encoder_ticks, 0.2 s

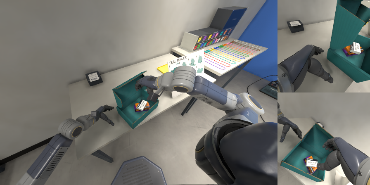R joints 61 76 -69 130 64 -75 34, 420 -126 1018, 18 10 -98, 85 49 21, 63, tips 15 8 125, 21 86 125, 4 86 125, -13 86 121, -27 88 109. L joints 78 39 -103 116 42 -52 50, 431 73 848, -2 -62 -79, -100 2 1, 96, tips 15 12 123, 21 -105 125, 4 -107 125, -12 -107 122, -27 -103 103. Torso joints 531. Base. Camera 109 -20 1390, 65 -17 -74, -25 -97 0
2745,2915,1265,3529,2781,1200,2435,63,15,8,125,21,86,125,4,86,125,-13,86,121,-27,88,109,2938,2497,879,3372,2526,1460,2612,96,15,12,123,21,-105,125,4,-107,125,-12,-107,122,-27,-103,103,531,0,0,2048

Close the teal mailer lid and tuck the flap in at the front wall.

2684,3009,1376,3490,2874,1140,2487,63,15,8,125,21,86,125,4,86,125,-13,86,121,-27,88,109,2870,2459,905,3333,2472,1463,2634,96,15,12,123,21,-106,124,4,-107,125,-13,-108,122,-28,-104,102,531,0,0,2048
